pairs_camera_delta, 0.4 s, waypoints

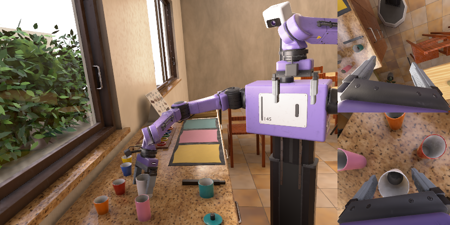R -106 298 950, -17 98 2, -60 -12 79, 94. L 398 -42 740, 10 97 23, 77 7 -63, 94. Base. Camera 543, -10 -97 -23

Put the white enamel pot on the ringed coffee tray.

R: position x=+0 y=+2 z=+1 grip=-6 | L: position x=+0 y=+0 z=+0 | base forward=+0 left=+0 turn_left=+0.0
